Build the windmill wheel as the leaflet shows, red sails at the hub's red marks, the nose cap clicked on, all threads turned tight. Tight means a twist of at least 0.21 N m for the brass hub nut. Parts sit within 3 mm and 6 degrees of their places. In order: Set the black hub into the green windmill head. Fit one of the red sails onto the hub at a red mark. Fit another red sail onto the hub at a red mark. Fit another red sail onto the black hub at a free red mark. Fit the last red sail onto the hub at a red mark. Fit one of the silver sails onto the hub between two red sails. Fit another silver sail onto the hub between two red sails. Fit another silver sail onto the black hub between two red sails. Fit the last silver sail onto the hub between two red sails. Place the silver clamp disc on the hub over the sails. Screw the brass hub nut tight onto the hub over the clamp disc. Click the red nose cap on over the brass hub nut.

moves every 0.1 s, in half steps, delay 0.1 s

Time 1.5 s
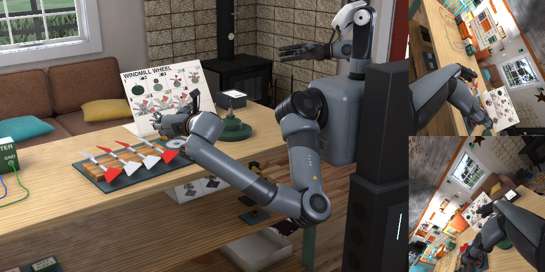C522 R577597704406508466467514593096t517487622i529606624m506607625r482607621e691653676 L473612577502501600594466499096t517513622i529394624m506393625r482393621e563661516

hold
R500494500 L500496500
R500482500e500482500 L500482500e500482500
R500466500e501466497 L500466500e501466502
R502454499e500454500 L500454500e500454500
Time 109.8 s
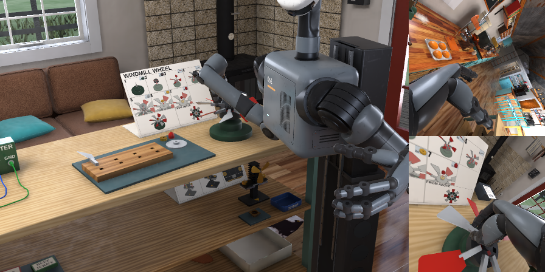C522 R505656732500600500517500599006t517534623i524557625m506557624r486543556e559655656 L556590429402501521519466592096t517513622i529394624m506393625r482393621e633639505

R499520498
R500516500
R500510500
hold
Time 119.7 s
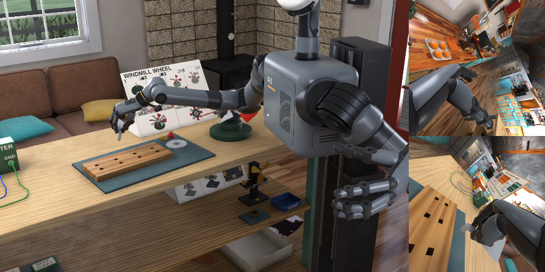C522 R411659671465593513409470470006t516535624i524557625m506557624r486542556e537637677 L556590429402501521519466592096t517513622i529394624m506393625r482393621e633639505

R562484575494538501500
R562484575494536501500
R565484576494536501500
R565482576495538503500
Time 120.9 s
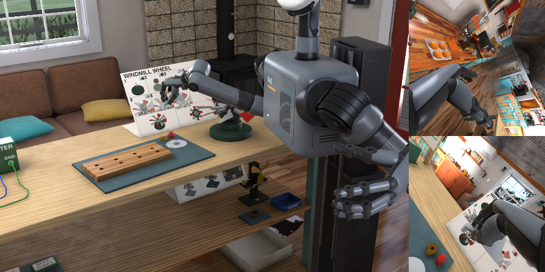C522 R455646718474593527421464550006t516535624i524557625m506557624r486542556e565646667 L556590429402501521519466592096t517513622i529394624m506393625r482393621e633639505

R578484557497538504500
R580482554497538504500
R583482550496538505500
R586482544496536505500
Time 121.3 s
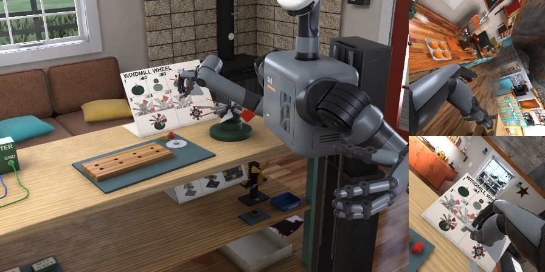C522 R472642731478593531440462571006t516535624i524557625m506557624r486542556e569648662 L556590429402501521519466592096t517513622i529394624m506393625r482393621e633639505

R590482534496536505500
R594482521497538502500
R595484506495538503500t505524491i499487495e525506475
R593486490495536503500
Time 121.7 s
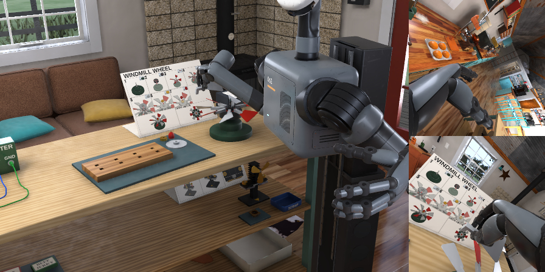C522 R492638739484593533463463585006t516535624i524557625m506557624r486542556e573650658 L556590429402501521519466592096t517513622i529394623m506393625r482393621e633639505

R590488477492536502500
R583490472487534501500
R573494471478530498500
R566502475475528496500
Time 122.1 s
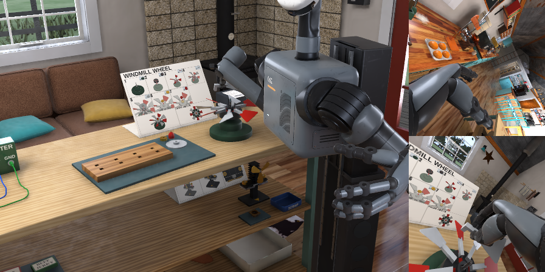C522 R512635735490595531488468594006t517534624i524558625m506557624r486542556e577652652 L556590429402501521519466592096t517513622i529394624m506393625r482393621e633639505

R563512478472526495500
R562528479469524494500e506498499
R557546480469520494500
R542562486475516496500
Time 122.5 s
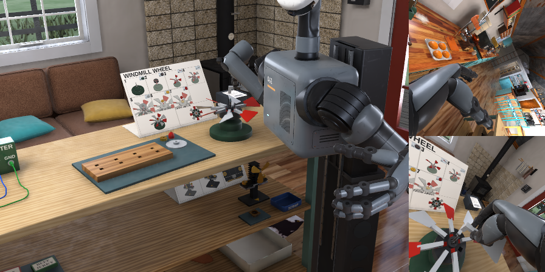C522 R527638729496599513507487599006t517534624i524558625m506557624r486542556e578652651 L556590429402501521519466592096t517513622i529394624m506393625r482393621e633639505

R525566491482510496500
R511556496
R503538498496502497500
R500520500
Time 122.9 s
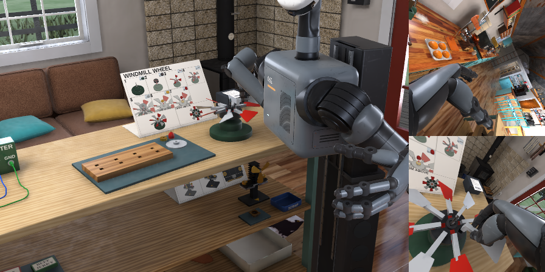C522 R534651726499600500514500599006t517534624i524558625m506557624r486542556e579653645 L556590429402501521519466592096t517513622i529394624m506393625r482393621e633639505

hold
hold
Rt503523491m500490496
hold
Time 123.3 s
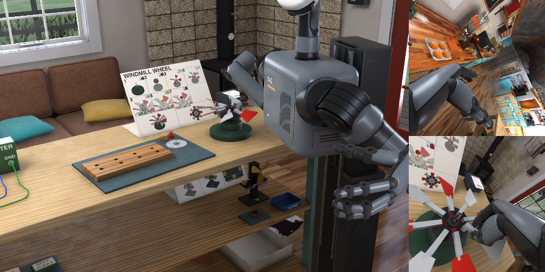C522 R534654726500600499515501599006t517534624i524558625m506557624r486542556e579654644 L556590429402501521519466592096t517513622i529394623m506393625r482393621e633639505

hold
R501500502503494501500
R500502504503490501500
R500504504503492501500
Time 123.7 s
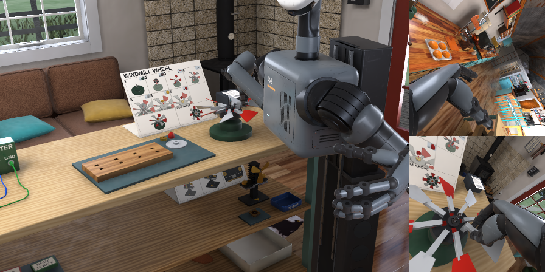C522 R534654727500600500513500599006t516535624i524558625m506557625r486542556e580654644 L556590429402501521519466592096t517513622i529394624m506393625r482393621e633639505

R501506502
R500506500
R499508498
R500512500
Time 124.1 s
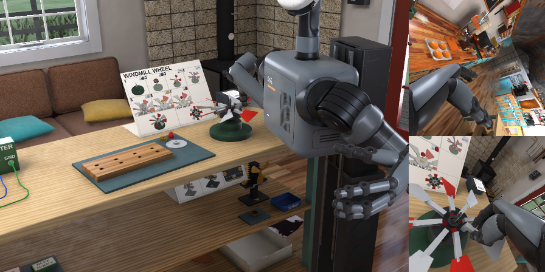C522 R534655727499600501510499600006t516535624i524558625m506557625r486542556e581654642 L556590429402501521519466592096t517513622i529394624m506393625r482393621e633639505

R500514500
R498518501
R499520503
R499516503
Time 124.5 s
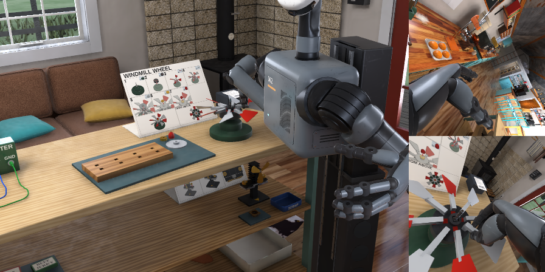C522 R534658727499600501510499600006t516535624i524558625m506557625r486542556e581654641 L556590429402501521519466592096t517513622i529394624m506393625r482393621e633639505

R500510500
R500506500
hold
hold
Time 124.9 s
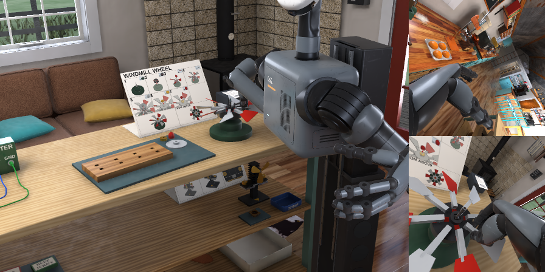C522 R534660727499600501510499600006t516534624i524557625m506557625r486542556e581655639 L556590428402501521519466592096t517513622i529394623m506393625r482393621e633639505

Rt502512496i499493497m500495497
Rt500499500i500499500m500499500
Ri500501500m500501500
Rt500499500i500502500m500502500
Rt500499500i500503500m500503500
Rt500498500i500503500m500503500
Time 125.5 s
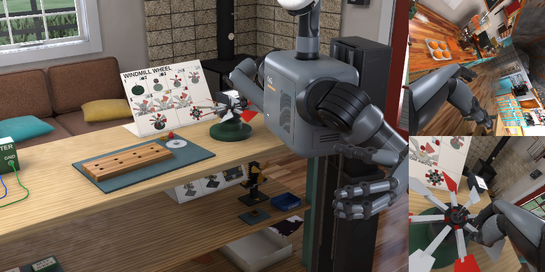C522 R534660727499600501510499600011t516532624i525559625m506559625r486542556e581655639 L556590429402501521519466592096t517513622i529394624m506393625r482393621e633639505

Rt501496500i501506500m500506500r500499504
Ri501507500m500504500r500498506
Rt501499500r500498508
Ri500504500
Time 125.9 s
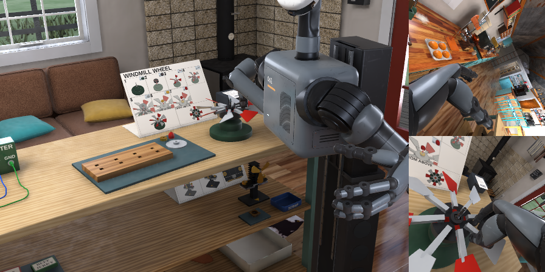C522 R534660727499600501510499600020t517528624i525564624m506564625r487541561e581655639 L556590429402501521519466592096t517513622i529394624m506393625r482393621e633639505

R500492500r500500504
R500476500i500501500
R497456499500498500500t500495500i500504500m500506500e502490529
R494440497500496500500t500491499i501507500m500510499r500500501
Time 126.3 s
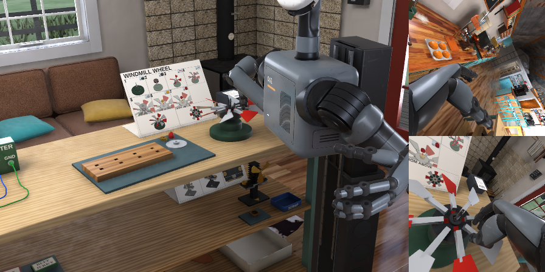C522 R533657727499600501510499600020t517529624i525567624m506564625r487540566e581654640 L556590429402501521519466592096t517513622i529394623m506393625r482393621e633639505

R475432489500492500500
R448432476498486501500t500494500m500505500
R425454468499482498500
R410490461499480498500
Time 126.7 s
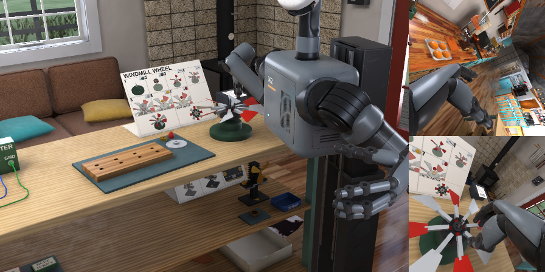C522 R526643724499600501502499600038t517520623i526574624m506574624r487540567e578652650 L556590429402501521519466592096t517513622i529394624m506393625r482393621e633639505

R405516457500480500500e474506510
R405530457498480501500e477506504
R406536459498478501500
R406538459498478501500
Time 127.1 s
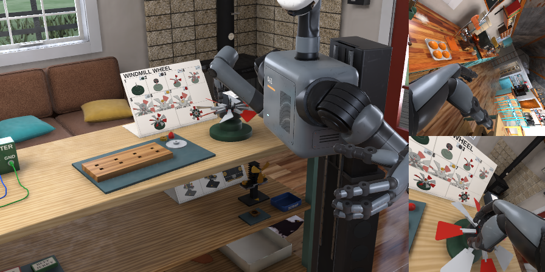C522 R505647715500600500487500599039t517519624i526574624m506574625r487540567e572653653 L556590429402501521519466592096t517513622i529394624m506393625r482393621e633639505

R406538459500480500500
R406536459500480500500
R406536459498480501500e464506506
R406540459498480501500
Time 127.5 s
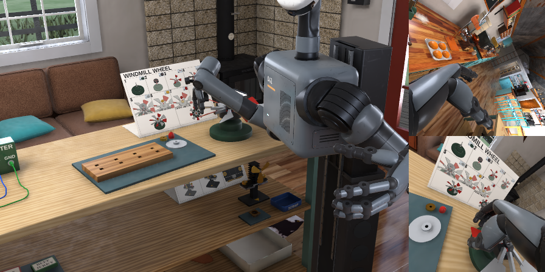C522 R484655706500600500471500596039t517519624i526574624m506574625r487540567e564655654 L556590429402501521519466592096t517513622i529394624m506393625r482393621e633639505

R412550462498480501500
R419560465499480503500
R435568470499482503500
R456572479498488501500
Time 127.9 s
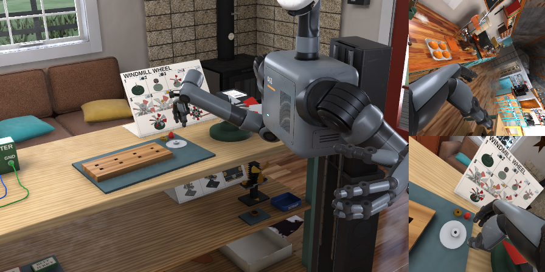C522 R466666697500600500457500590039t517519624i526574624m506574625r487540567e556656654 L556590429402501521519466592096t517513622i529394624m506393625r482393621e633639505

R478564489500492500500e509504491
R492546498501496502500e513502495
R500528500e510502494
R500514500e505500497
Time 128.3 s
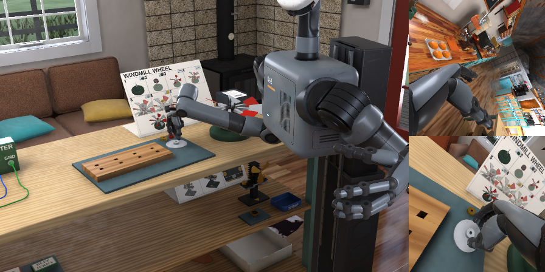C522 R461678695500600500453500588039t517519624i526574624m506574625r487540567e556657652 L556590429402501521519466592096t517513622i529394624m506393625r482393621e633639505

hold
hold
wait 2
R500508500
R500516500
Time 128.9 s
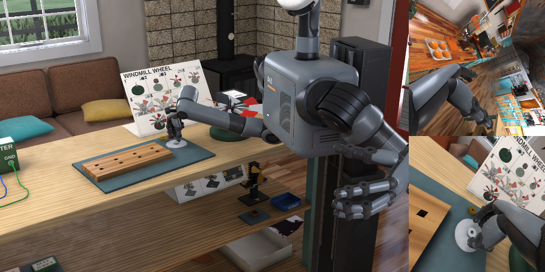C522 R461679695500600500453500588039t517519624i526574624m506574625r487540567e557657651 L556590429402501521519466592096t517513622i529394623m506393625r482393621e633639505

R500520500
R500520500
R500518500
R500514500
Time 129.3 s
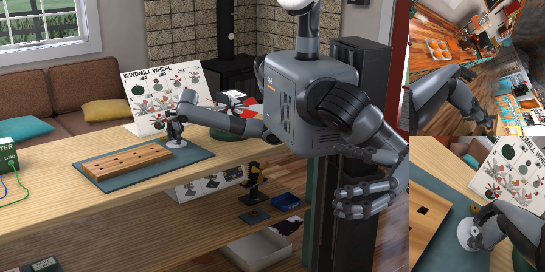C522 R461683695500600500453500588039t517519624i526574624m506574625r487540567e558658650 L556590429402501521519466592096t517513622i529394624m506393625r482393621e633639505

R500508500
Rt500501500
Rt500505500i500498500m500497500
Rt500507500i500496500m500495500
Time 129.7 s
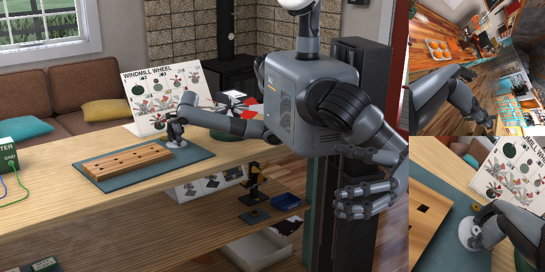C522 R461684695500600500453500588038t517519624i526574624m506574625r487540567e558658650 L556590428402501521519466592096t517513622i529394624m506393625r482393621e633639505

Rt500506500i500496500m500495500
Rt500506500i500496500m500495500
Rt500506500i500496500m500495500
Rt500506500i500496500m500495500
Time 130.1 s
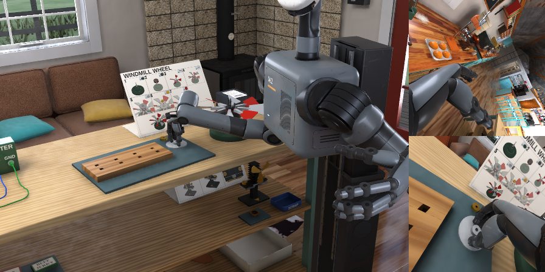C522 R461684695500600499453500588031t516522624i526570624m506569625r487540567e558658650 L556590428402501521519466592096t517513622i529394623m506393625r482393621e633639505

Rt500507499i500496500m500500499
Rt500507499i500496500
Rt501507499i500496500
Ri500501500
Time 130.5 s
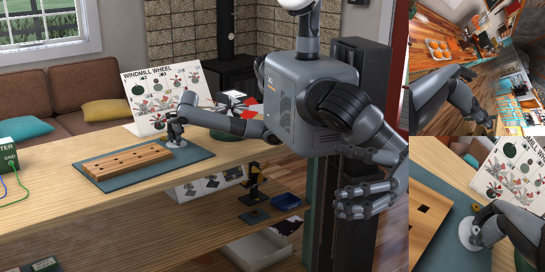C522 R461684695500600499453500588024t516526624i525566625m506568624r487540567e558658650 L556590428402501521519466592096t517513622i529394624m506393625r482393621e633639505

Rt501505500i500501500
Rt501502499i500498499
Rt501507498i499494499m500497499r500500498
Rt501512496i499491498m500494498r500500497
R501502502t501514496i499491498m500493498
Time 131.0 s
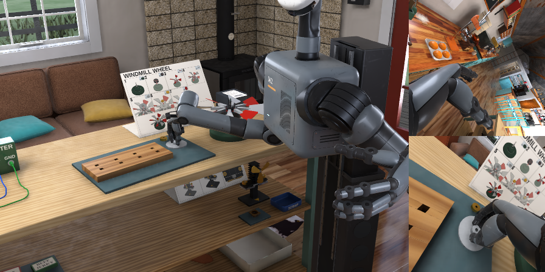C522 R461684695500600500453500588019t517531623i525565624m506568624r487540566e558658650 L556590428402501521519466592096t517513622i529394624m506393625r482393621e633639505

R501490502m500495499r500500497
R501470502r500500497
R504444503501500502500t502509498i500495499m500497500
R511424503504500503500m500497499r500500497
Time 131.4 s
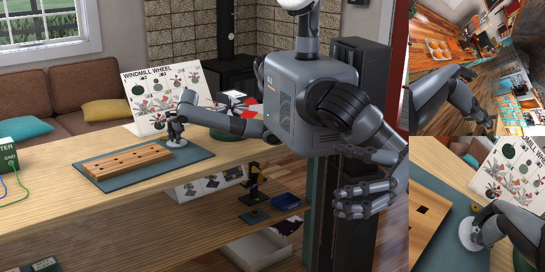C522 R461682695500600500453500588017t516532623i525563625m506566624r487540562e558658650 L556590429402501521519466592096t517513622i529394624m506393625r482393621e633639505

R522410511506500506500t502510497i500494498m500496498
R536404519507500508500t502512497i499493498m500495498r500501497e518488520
R555412529508500507500t502513496i499492498m500494498
R569424537510500506500r500501498
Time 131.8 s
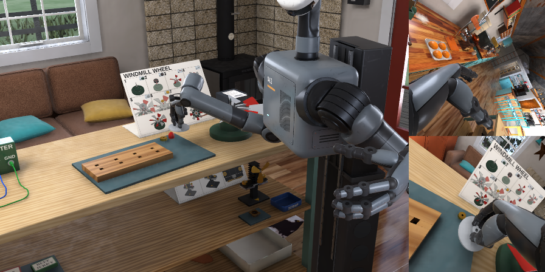C522 R465663698495600503453495588017t517532623i525563625m506566624r487541559e559656654 L556590429402501521519466592096t517513622i529394624m506393625r482393621e633639505

R579438543508500502500t502514496i499491498m500493498r500501498
R584448547i499491497
R587456550501500497500e550482507
R587460550500500496500e548480508
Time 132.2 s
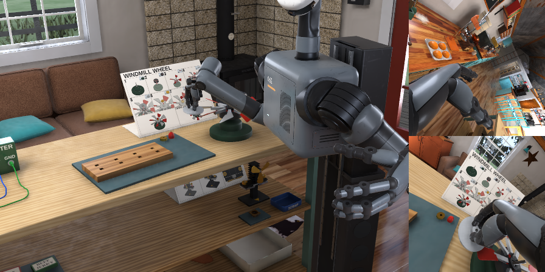C522 R482649707493599509453489588016t517532623i525563625m506566624r487542557e569653655 L556590429402501521519466592096t517513622i529394623m506393625r482393621e633639505

R587460550499500494500e538480511
R588460552493500492500e529478516
R589464553492500493500e526476518
R587474554490500494500e526478513
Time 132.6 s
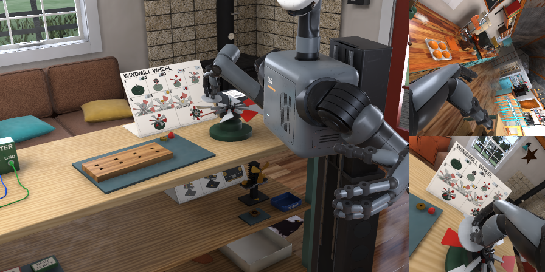C522 R502641718497600506453493588016t516532623i525562624m506565624r487542556e577649657 L556590429402501521519466592096t517513622i529394624m506393625r482393621e633639505

R576500547491502496500t501512496r500501500
R559522536495500498500i500498500m500498500
R534532520t499491503i500504502m500502502r500498510
R511530508499500498500t499493504i500501502m500500503
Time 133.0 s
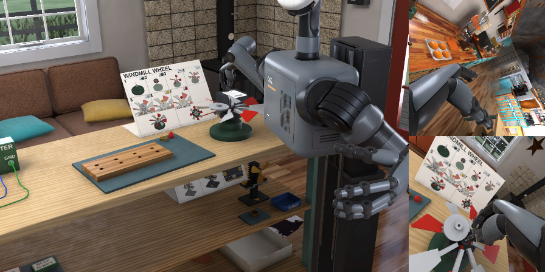C522 R518640728499600499452500588000t518544620i524556623m506559622r486543556e583646657 L556590429402501521519467592096t517513622i529394623m506393625r482393621e633639505

R500520500t499495504i500499502m500499502
R500508500t500501501i500497500m500496500r500500503
R500502500t500505500i499494500m500494500
Rm500495500
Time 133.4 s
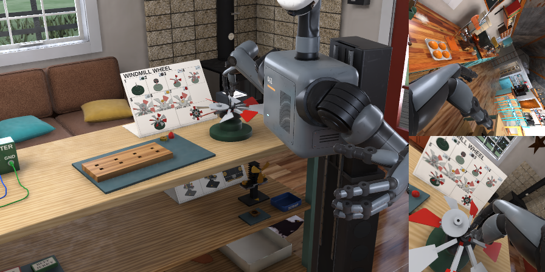C522 R520644729500600499452501588003t517538624i524556625m506559625r487540566e584647655 L556590429402501521519466592096t517513622i529394623m506393625r482393621e633639505

R500500500t500502500i500498500m500498500
R495500498t500492500i501508500m500506500
R487500498499502503500t500486500i501513500m500513500
R478502498500504504500t500481500i502517500m500517500
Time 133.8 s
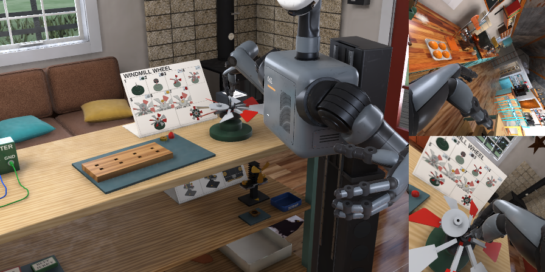C522 R520644729500600499452501588000t517539624i524554625m506556625r487540567e584647655 L556590429402501521519466592096t517513622i529394624m506393625r482393621e633639505

R471504498501504506500t500485500i501515500m500514500
R468510495502506508500
R465520494500506509500
R469522494499504507500
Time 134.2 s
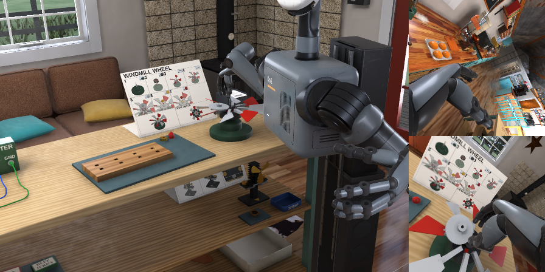C522 R514646728495600500455498589036t517521624i526573625m506573625r487540567e580649654 L556590429402501521519466592096t517513622i529394624m506393625r482393621e633639505

R479516496500504504500
R489510497
R496504500501500502500
hold
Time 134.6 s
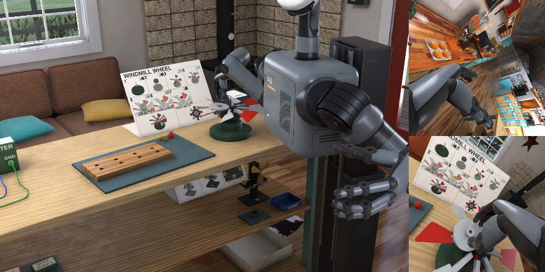C522 R509649727491600500458497591038t517520624i526574625m506574625r487540567e578651652 L556590429402501521519466592096t517513622i529394624m506393625r482393621e633639505

hold
hold
R497508499
R497518499
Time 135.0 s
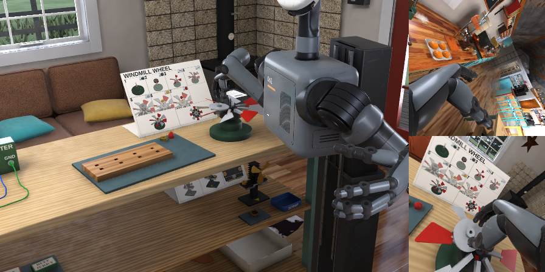C522 R508649727491600500458496591038t517520624i526574625m506574625r487540567e578651652 L556590429402501521519466592096t517513622i529394624m506393625r482393621e633639505

R497522499
R497522499
R498520501
R498516501
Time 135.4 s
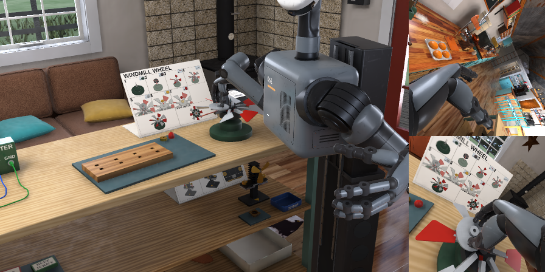C522 R508654727491600500458496591038t517520624i526574625m506574625r487540567e578652650 L556590429402501521519466592096t517513622i529394624m506393625r482393621e633639505

hold
hold
Rt500504500i500496500m500497500
Rt500507500i499494500m500495500
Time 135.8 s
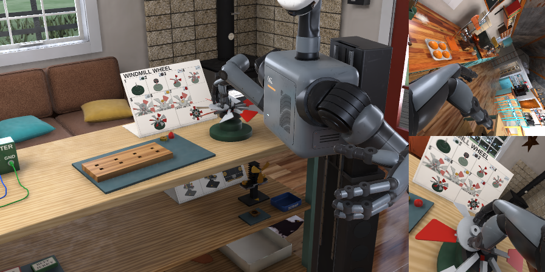C522 R508655727491600501458496591038t517520624i526574625m506574625r487540567e578652649 L556590428402501521519466592096t517513622i529394624m506393625r482393621e633639505

Rm500495500
Rt500506500i499493500m500495500
Rt500505500i499493500m500495500
R500506500t500504500i499493500m500495500
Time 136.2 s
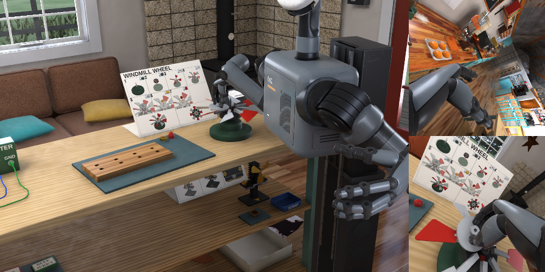C522 R507655727491600501458495591025t517527624i525568625m506568625r487540567e578652649 L556590429402501521519466592096t517513622i529394624m506393625r482393621e633639505

Rt500502500i499492499m500495500
Rt500500499i500498499m500495500
Rm500495500
Rt501503499i500496499m500499499
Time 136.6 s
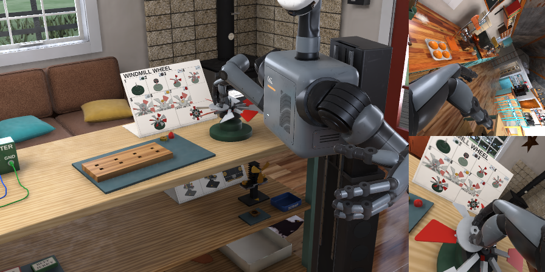C522 R507655727491600501458495591020t516527624i525564625m506562625r487540567e578652649 L556590428402501521519466592096t517513622i529394624m506393625r482393621e633639505

Rt501511498i499493499m500498499r500500499
Rt502518496i499490498m500495497r500500497
R499504498t502521494i499488496m500492496
R499496498r500500497
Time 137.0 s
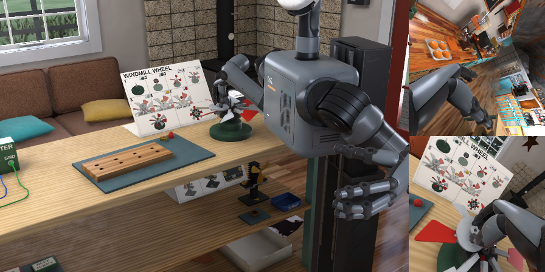C522 R508655727491600501458495591017t516529623i525563625m506562624r487540565e578652649 L556590428402501521519466592096t517513622i529394623m506393625r482393621e633639505

R500488500m500492497r500500497
R498478501498500497500r500500497
R496466500499500494500r500500497
R495460498501500493500
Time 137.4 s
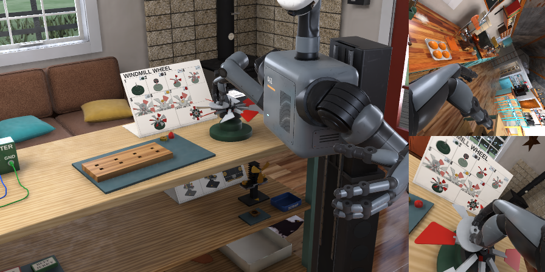C522 R507652727493600500458497591017t516529623i525563625m506561624r487540561e578652651 L556590429402501521519466592096t517513622i529394623m506393625r482393621e633639505

R497460499500500491500r500501497
R507468501500502491500
R521476504501502493500
R532486505r500501498
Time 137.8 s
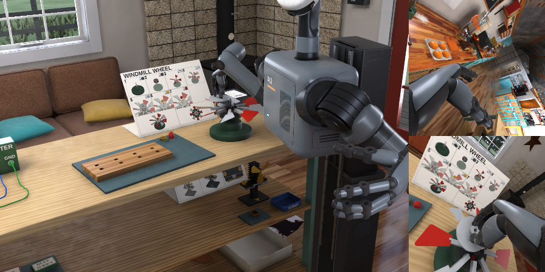C522 R508645727498600500458500591017t516529623i525563625m506561624r487541558e576649658 L556590429402501521519466592096t517513622i529394624m506393625r482393621e633639505

R540492505
R541500504
R540504505
R528506505
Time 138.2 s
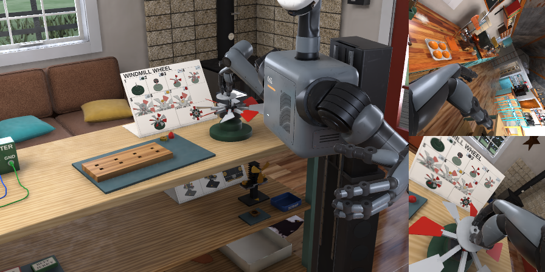C522 R517644728499600500458500591017t516529623i525563625m506561624r486542556e579648656 L556590429402501521519466592096t517513622i529394624m506393625r482393621e633639505

R515504503
R505502502
hold
hold
hold
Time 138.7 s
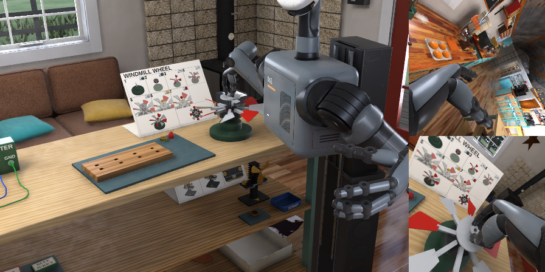C522 R520645729499600500458500591017t516529623i525563625m506561624r486542556e581648654 L556590429402501521519466592096t517513622i529394624m506393625r482393621e633639505

hold
R501502502498500501500
R502504503497500504500
R502506503
R503508501498500501500
R500508500
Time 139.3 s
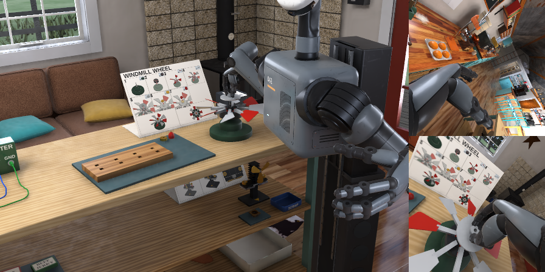C522 R520645730498600499458500591017t516529623i525563625m506561624r486542556e581649654 L556590429402501521519466592096t517513622i529394624m506393625r482393621e633639505

R499510498
R499518498
R500524500
R500530500
